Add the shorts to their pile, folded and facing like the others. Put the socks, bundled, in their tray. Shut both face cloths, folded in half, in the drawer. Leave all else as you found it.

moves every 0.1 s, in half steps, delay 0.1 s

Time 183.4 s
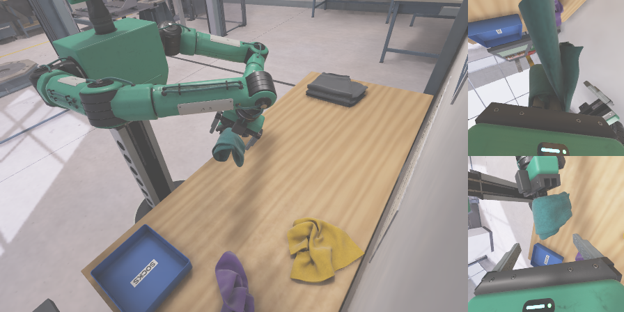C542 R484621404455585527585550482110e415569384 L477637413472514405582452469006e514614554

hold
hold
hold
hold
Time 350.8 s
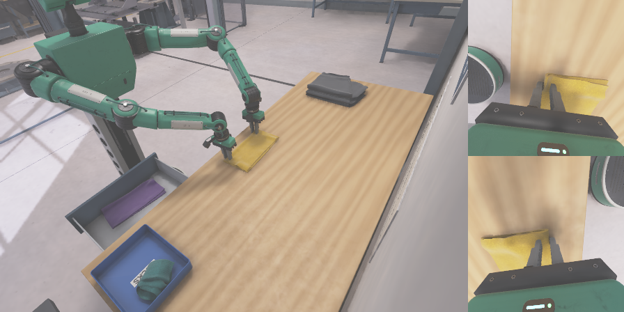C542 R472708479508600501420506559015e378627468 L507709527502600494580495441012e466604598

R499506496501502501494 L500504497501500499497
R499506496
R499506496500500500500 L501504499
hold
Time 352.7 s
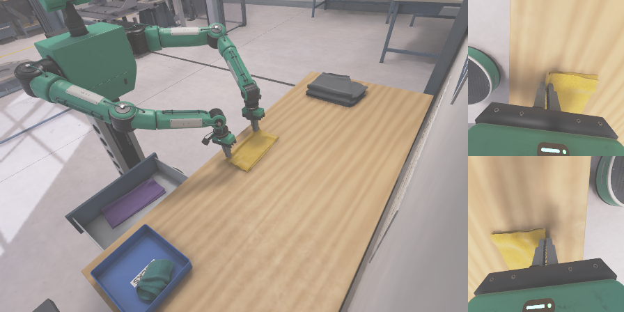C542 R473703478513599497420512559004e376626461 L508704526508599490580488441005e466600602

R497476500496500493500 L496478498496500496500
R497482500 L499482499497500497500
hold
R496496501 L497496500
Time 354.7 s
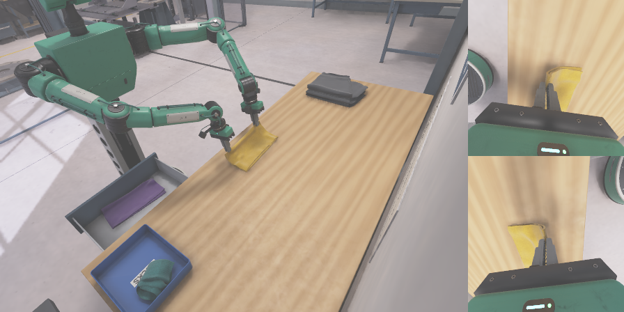C542 R474692477520598491422521559003e375620453 L510693524515598484578479442005e465595607

R503446492493500493500 L505444493495502491500
R499446493493502493500 L502446493495502491500
R492446494493502493500 L495448494495500491500e497476511
R487448495493500493500 L487448495495500491500
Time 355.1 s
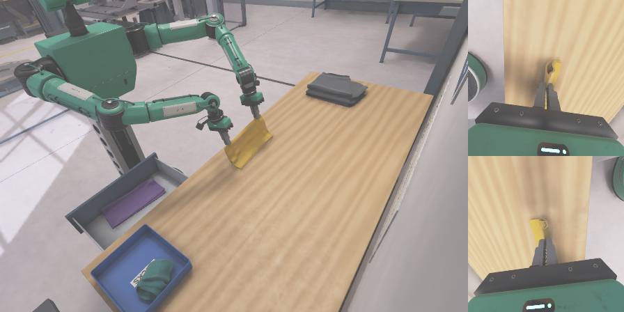C542 R474679475526595485424530558003e374614448 L510680522521596480576471442005e465590611

R480450496493500493500 L482448495493500493500
R476450495493502493500e486472470 L479452495493500493500
R471456494496502493500e482474465 L471456492495502491500
R462464488496500493500e478482461 L464462490496502493500
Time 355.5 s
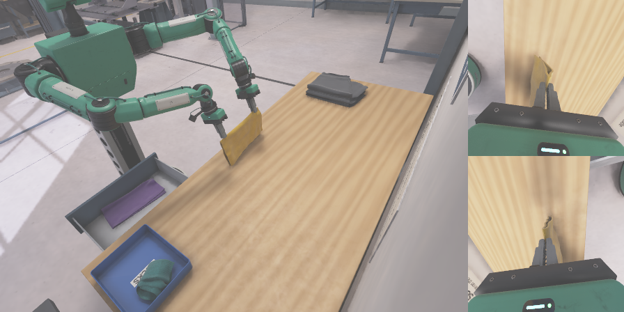C542 R469669474531593481427537557003e371608440 L505670521527593475574464443005e463586617

R454474482496500496500e472488458 L454470482496500496500
R447480478e472488458 L447480478497500497500
R439486474499502499500 L440486473497502497500
R433492471497502497500 L435492470497502497500
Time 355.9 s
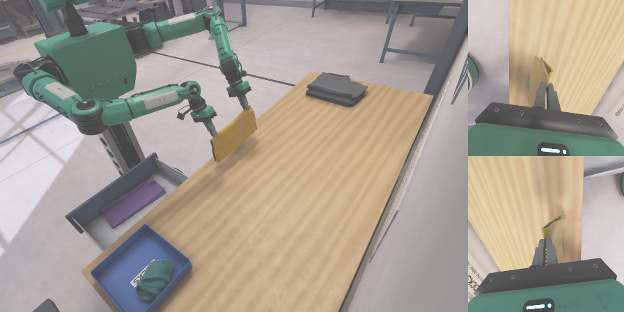C542 R459666469533592479428539557003e364605429 L496667516529592473573461444005e463584617

R431496468 L431494468
R431496468499500499500 L429496467497500497500
R429496470499500499500 L431496468
R429498470499500499500 L431496468497502497500e507494464
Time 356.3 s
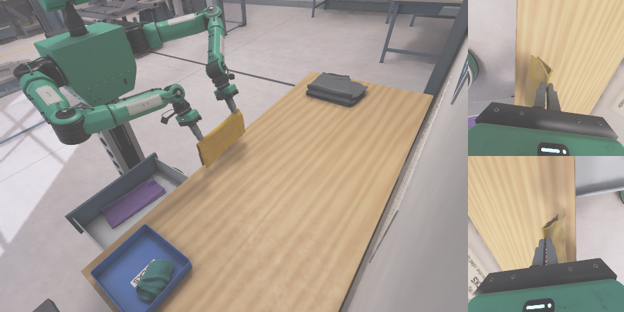C542 R442665462535591477429542556003e352605417 L479666508530591472572459444005e464584613

R431498468499502499500e450494459 L431496466
R431498466499502499500e444494459 L431498466499502499500
R431498463497500497500e440498460 L431500466499502499500
R431502460e439496463 L432500461497500497500
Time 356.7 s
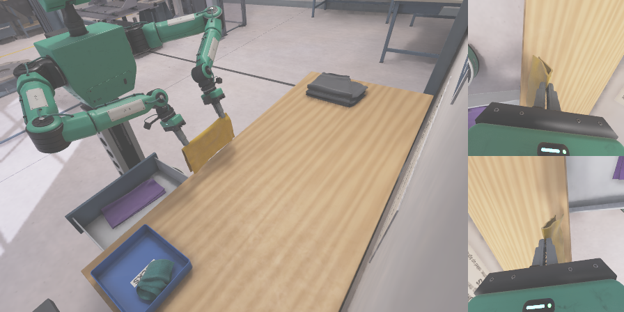C542 R429665455537590476430544556003e339604407 L466666502531590471571457443005e466583603

R433504459499500499500 L433502456497500497500
R436504453 L434504452
R437508449499502499500 L437506449497500497500
R437510449 L437508446
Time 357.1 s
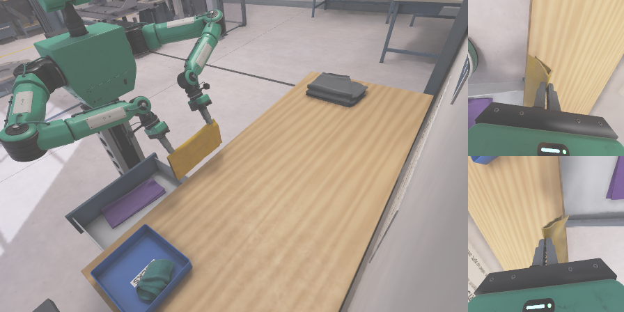C542 R415667445538589475431545556003e323603400 L452667491533589469570455444005e467585589

R439510448496500498500 L437510446497500497500e496512415
R437510446 L440508446e491508413
R437510446499500499500 L437510446499500499500e488514416
R440510446499500499500 L437510446497500497500e485520419
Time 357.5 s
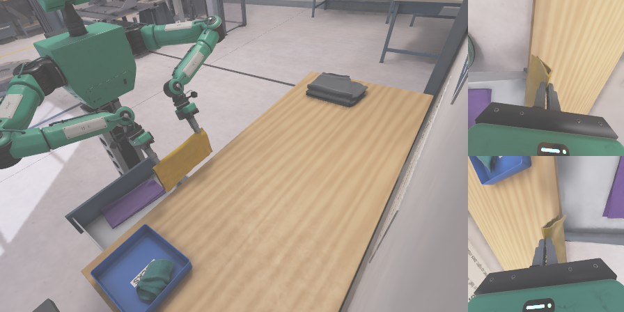C542 R401669433539588474431547555003e305603395 L439670479534588469569453445005e465587570

R440510446497500497500 L439510448e481518420
R440508446 L440508446e478516422
R439510448499500499500e419494498 L440510449496500498500e475518422
R442510448499500499500e419490500 L442510448
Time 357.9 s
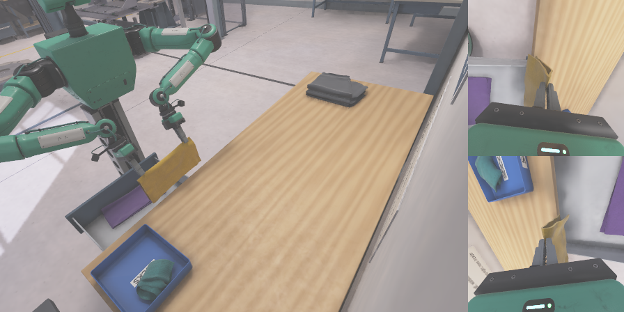C542 R388672421540587473432548555003e286603393 L426673467536587467569452446005e460591553

R446514449497500497500e429492505 L444514451497502497500
R450522454e433502507 L450522454
R457524455497500497500e443504509 L457526455497500497500
R462530459496500496500 L462530459496500496500
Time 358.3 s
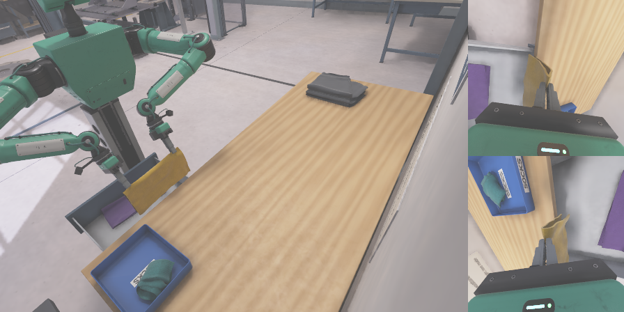C542 R377677409542586472433550554003e270602394 L414677455537586466567450446005e453596538

R468536462495500494500 L468534462495500494500
R472540463496502496500 L473538465495500494500
R477540469496502496500 L477542469496500496500
R481542474496500496500 L481544474494500497500
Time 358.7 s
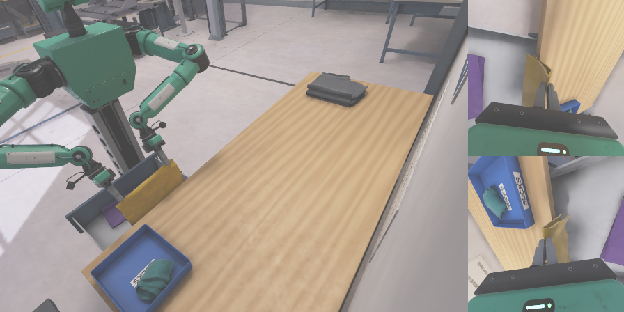C542 R370686401545584469435555553003e262604396 L408686447541584464565446447005e446604528

R487542480496500496500 L487542480494500497500
R492542483496500496500 L492542483496500496500
R496542487496500496500 L498542489496500496500e478526482
R499540490 L498538491496500496500
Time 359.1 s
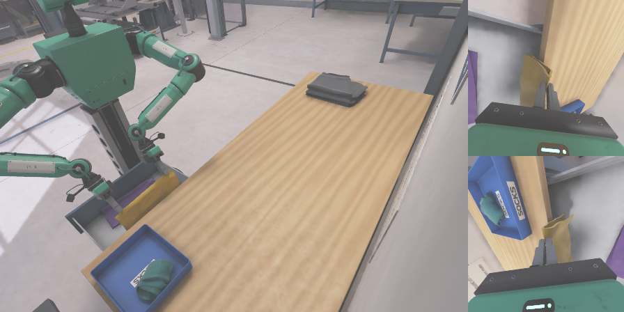C542 R369696396548581467437558551003e261608397 L406696442543582461564442449005e441611524

R500522497 L500522497
R500504503 L500506500
hold
R500498503499500499500
